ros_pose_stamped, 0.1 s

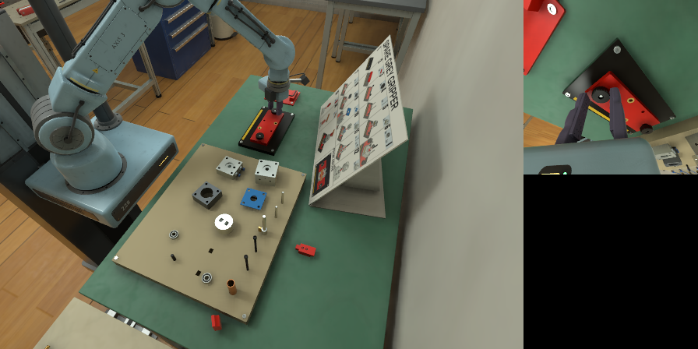R 462 410 19, 1 1 -100, 87 -49 1, 32. Base. Camera 712 -303 602, -26 58 -77, 92 38 -2
pose: {position: {x: 0.4622, y: 0.4104, z: 0.0187}, orientation: {x: 0.863, y: 0.506, z: 0.005, w: 0.000}}
gripper: {position: 0.0316}
base: {forward: 0.0000, left: 0.0000, turn_left: 0.000}

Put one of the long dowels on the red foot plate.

pose: {position: {x: 0.4624, y: 0.4107, z: 0.0202}, orientation: {x: 0.863, y: 0.506, z: 0.004, w: 0.000}}
gripper: {position: 0.0388}
base: {forward: 0.0000, left: -0.0002, turn_left: 0.000}
